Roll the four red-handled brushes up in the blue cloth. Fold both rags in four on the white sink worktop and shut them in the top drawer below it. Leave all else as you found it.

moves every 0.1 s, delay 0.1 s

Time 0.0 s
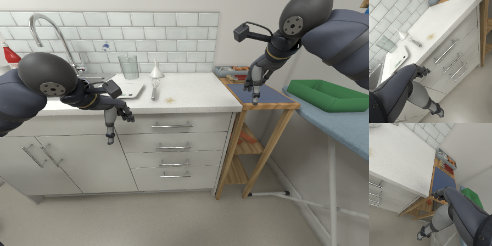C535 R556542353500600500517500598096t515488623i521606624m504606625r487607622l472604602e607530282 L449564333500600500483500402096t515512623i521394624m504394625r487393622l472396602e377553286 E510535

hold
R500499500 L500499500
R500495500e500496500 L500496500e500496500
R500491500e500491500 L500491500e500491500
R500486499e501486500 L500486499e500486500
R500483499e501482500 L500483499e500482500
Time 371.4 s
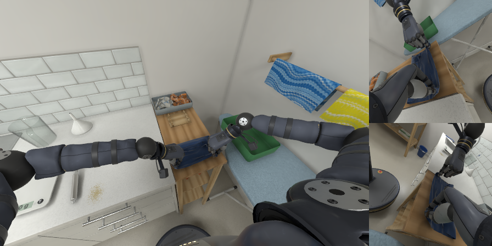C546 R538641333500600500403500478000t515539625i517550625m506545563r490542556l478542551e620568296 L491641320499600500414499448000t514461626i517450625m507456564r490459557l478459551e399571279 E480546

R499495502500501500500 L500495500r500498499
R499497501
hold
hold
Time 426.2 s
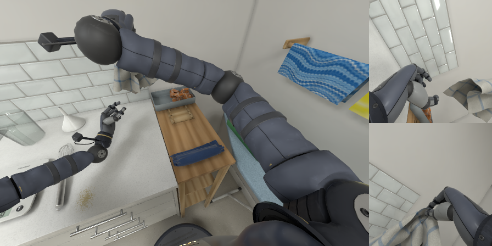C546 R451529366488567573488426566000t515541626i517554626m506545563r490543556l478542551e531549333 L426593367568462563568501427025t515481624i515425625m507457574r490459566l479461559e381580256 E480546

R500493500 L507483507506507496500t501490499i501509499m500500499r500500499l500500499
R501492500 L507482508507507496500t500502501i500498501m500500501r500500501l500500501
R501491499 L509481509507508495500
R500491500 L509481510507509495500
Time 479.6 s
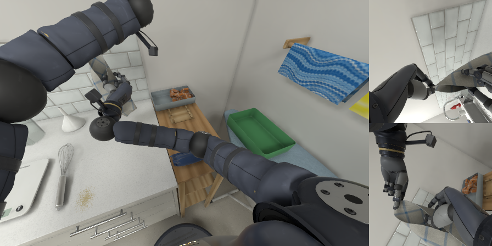C546 R432556364437477575577500564009t515529624i515563626m506544574r490540566l478539560e516594315 L424533368414544476527500404000t513459625i517449625m506455563r490457556l478458551e432527290 E480546

R502501503500501500500t501509497i502488497m500500498r500500498l501500498e504494506
R502502503t501517494i503481493m500500497r500500497e503495505
R502505502500500499500t501518494i503482493m500500497r500500497l501500497e504501501
R503508501499499499500t501510497i502491497m500500497r500500497e505507498
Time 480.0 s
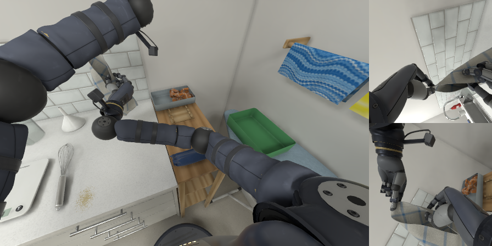C546 R433557366438477575577500564000t516538622i517552622m507544572r490540564l479539558e518592317 L424533368414544476527499404000t513459625i517449625m506455563r490457556l478458551e432526291 E480546

R503510500498499499500t500507498i501493498m500500497r500500497l501500497e505509497
R503511501498499498500t500504499i501496499m500500497r500500497
R504513502498499498500t499502500i500498500m500500497r500500497l500500498
R505516502497499498500t499501500i500500501m500500497r500501497l500501498
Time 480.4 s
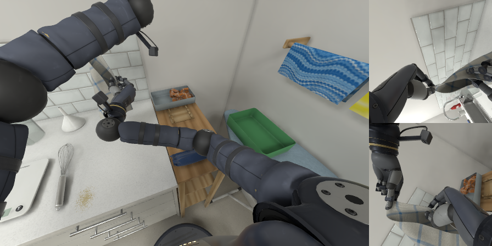C546 R434560366436480574576499565000t517537623i517551623m507544569r490540561l479539555e519594317 L424533368414544476527499404000t513459625i517449625m506455563r490457556l478458551e432527291 E480546

R505517501497499497500t498501500i499500501m500500497r500501499
R504516501497499497500t499500500i500501500m500500499r499502500l500501500
R504516502497499498500i500501500m500500502r499501502l500500501
R504517502497499498500m500500503r500500502l500500502
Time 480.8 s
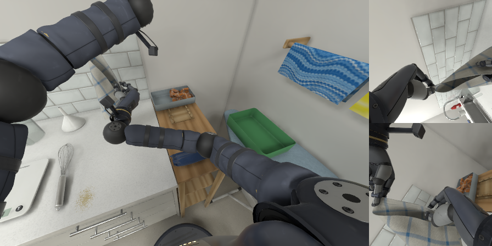C546 R436568367434486574575500566000t516536623i517552624m507544566r490541559l479540553e523598316 L424533368414544476527500404000t513459625i517449625m506455563r490457556l478458551e432527291 E480546

R505516501498498497500t499499501i499501501m500500503r500500503l500499503e510504501
R505515501498498497500i499501501m500500503e511503502
R505515501498498498500r500500502e510504501
R504514500497498498500m500500502r500499502l501500501
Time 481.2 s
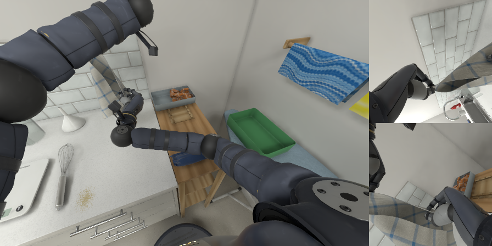C546 R438575368432491573573499568000t515535624i516554625m507544570r490541562l478539556e528600316 L424533368414544476527500404000t513459625i517449625m506455563r490457556l478458551e432527291 E480546

R504512501m500500502l501500501
R503511501498499499500
R503511500498498498500r500500501l500500501
R503509500
